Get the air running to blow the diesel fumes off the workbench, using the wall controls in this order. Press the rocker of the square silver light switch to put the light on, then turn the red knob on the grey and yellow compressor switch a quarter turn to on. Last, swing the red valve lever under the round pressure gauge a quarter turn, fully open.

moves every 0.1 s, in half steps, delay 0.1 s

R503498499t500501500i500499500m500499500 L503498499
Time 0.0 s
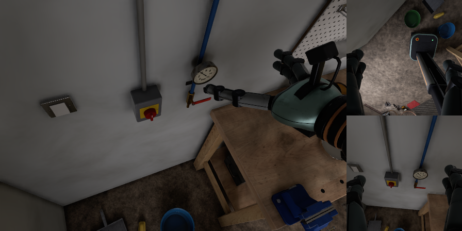C559 R539570314461546580588493546126t500425646i512574647m488574647e633577280 L471640121500600500539500592126t500575645i512426647m488426647e510567053

R491500505496498503500t500509500i500491500m500491500
R474504512491494505500t500512500i500488500m500488500
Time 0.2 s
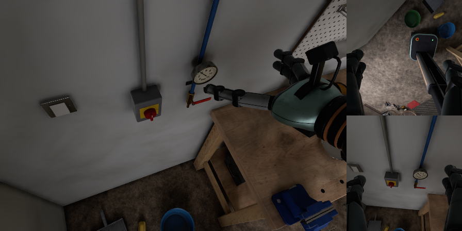C559 R539570314461546580588494547126t500426646i512573647m488573647e633577280 L471640121500600500539500592126t500575645i512426647m488426647e510567053

R453508523485490508500t500511500i500489500m500489500
R436512535481486511500t500508499i500490499m500490499
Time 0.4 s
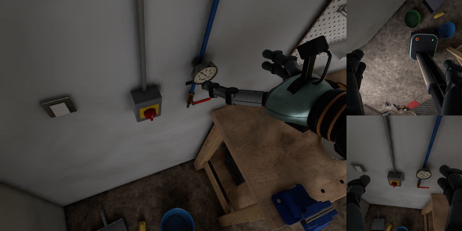C559 R535571316458548577587498549111t500435646i512563647m488563647e632576280 L471640121500600500539500592126t500575645i512426647m488426647e510567054

R423518542477482515500t500506500i500489500m500489500
R417522546476482517500t500506500i500489500m500489500 L500500500
